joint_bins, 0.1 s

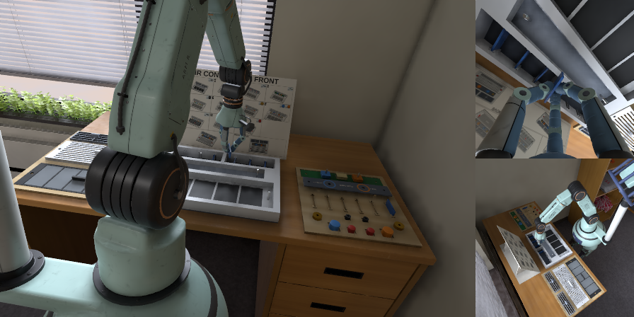R joints 11 18 112 4 40 -119, 415 -81 95, -1 1 -100, -26 97 1, 2, tips 0 -10 148, 7 5 146, -7 5 146. Torso joints 193. Base. Camera -364 -177 562, 84 7 -54, 13 -99 7

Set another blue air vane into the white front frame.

116 129 126 125 128 140 0 128 128 128 128 128 128 128 128 128 128 128 128 128
